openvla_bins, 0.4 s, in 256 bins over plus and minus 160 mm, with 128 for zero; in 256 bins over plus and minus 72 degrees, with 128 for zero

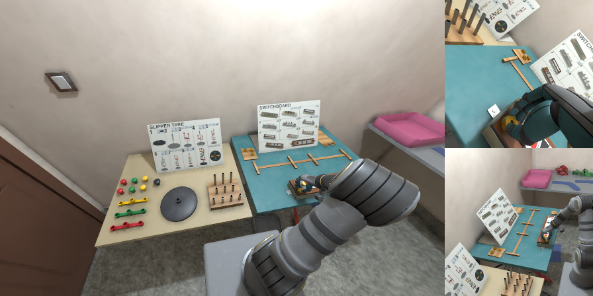R 371 192 700, 0 73 68, -36 -64 68, 11, tips 12 28 103, 20 50 104, 6 53 105. Base. Head -10 44. Camera 695, 0 -72 -69

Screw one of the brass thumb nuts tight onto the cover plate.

128 127 127 128 120 121 42 127 120 131 128 134 129 128 133 129 128 128 128 128 128
